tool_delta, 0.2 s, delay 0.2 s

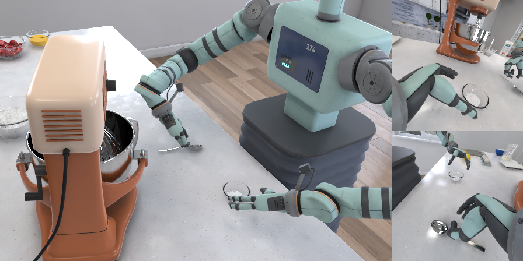R 28 738 1037, 52 81 26, 23 16 -96, 11, tips 15 23 91, 14 56 92, 5 36 62. L 187 726 794, -41 50 76, 88 0 47, 81, tips 13 10 103, 18 -89 104, 3 -89 105. Camera 782, 4 56 83, 100 -7 0

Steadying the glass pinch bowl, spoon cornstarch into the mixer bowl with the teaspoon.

R465485505501499499501t500500500i500500500m500500501 L501501540500500500500
